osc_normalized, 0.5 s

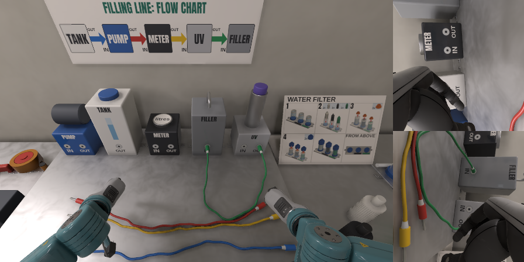R 405 -262 88, 47 -55 -69, 79 61 5, 13, tips 15 27 125, 15 66 125, 6 44 74. L 426 284 90, 34 64 -69, -90 43 -5, 13, tips 15 -27 124, 15 -67 125, 6 -44 74. Base. Head 0 41. Camera 136 0 600, 75 0 -66, 0 -100 0

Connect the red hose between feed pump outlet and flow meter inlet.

[-0.066, -0.003, -0.093, -0.011, -0.021, -0.106, 0.73, 0.000, 0.000, 0.000, 0.000, 0.000, 0.000, 0.000, 0.000, 0.000, -0.071, 0.134, -0.104, 0.008, -0.009, 0.101, 0.73, 0.000, 0.000, 0.000, 0.000, 0.000, 0.000, 0.000, 0.000, 0.000, 0.000, 0.000, 0.000, 0.000, 0.000]
